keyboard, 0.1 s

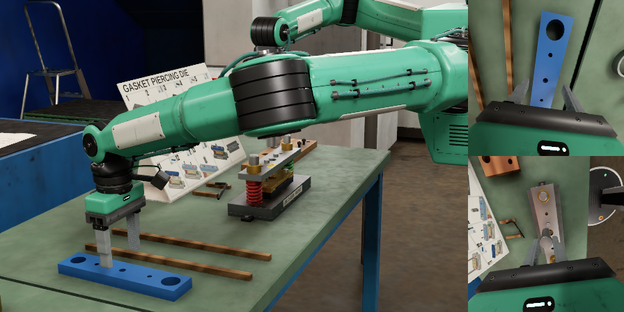R 80 314 1477, 0 100 0, 90 0 -43, 27. L -217 456 1038, 1 100 1, -47 1 -88, 70. Base. Camera 513, -1 26 96, 100 3 0

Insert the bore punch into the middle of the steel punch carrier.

R> f6 s4 x27
